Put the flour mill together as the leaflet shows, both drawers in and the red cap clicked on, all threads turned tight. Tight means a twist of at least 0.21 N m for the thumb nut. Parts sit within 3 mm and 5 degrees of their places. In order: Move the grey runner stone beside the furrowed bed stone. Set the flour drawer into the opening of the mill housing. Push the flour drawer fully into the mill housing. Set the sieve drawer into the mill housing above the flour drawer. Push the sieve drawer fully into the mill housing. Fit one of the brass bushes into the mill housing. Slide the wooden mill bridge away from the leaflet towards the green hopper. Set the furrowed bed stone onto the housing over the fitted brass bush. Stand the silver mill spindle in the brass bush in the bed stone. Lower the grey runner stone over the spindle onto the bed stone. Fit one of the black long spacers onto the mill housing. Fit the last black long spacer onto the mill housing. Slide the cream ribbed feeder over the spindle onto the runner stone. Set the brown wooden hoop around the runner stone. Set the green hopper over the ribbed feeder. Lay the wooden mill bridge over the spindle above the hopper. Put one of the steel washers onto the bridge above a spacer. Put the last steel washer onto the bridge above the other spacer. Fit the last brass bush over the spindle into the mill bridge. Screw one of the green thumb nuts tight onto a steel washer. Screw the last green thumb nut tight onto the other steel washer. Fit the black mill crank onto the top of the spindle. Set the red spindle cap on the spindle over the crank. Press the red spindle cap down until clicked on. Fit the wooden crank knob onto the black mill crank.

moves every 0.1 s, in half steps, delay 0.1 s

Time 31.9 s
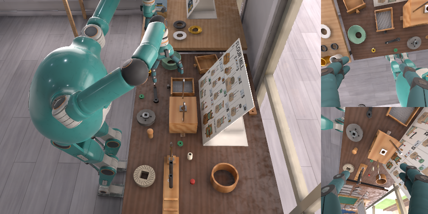C552 R498729476515593468590501543115t500434645i512565647m488565647e469670422 L478719551501600501476501403115t500567646i512435647m488435647e434691604

hold
R484508499
R468522498
R458550497
R453574497
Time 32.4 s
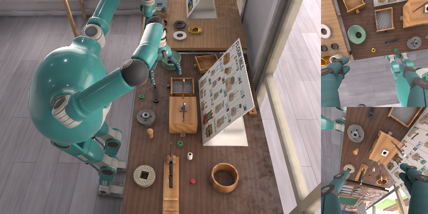C552 R494731476515593468590501543115t500434645i512565647m488565647e469670421 L478719551501600501476501403115t500567646i512435647m488435647e434691604

R455588496
R456594498e514526506
R458594497
R458594497
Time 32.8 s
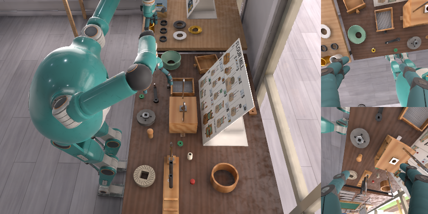C552 R484749475515593468590500543115t500434645i512565647m488565647e472675421 L478719551501600501476501403115t500567646i512435647m488435647e434691604

R459596498
R459594498
R458594497e514544527
R461590498e511546530
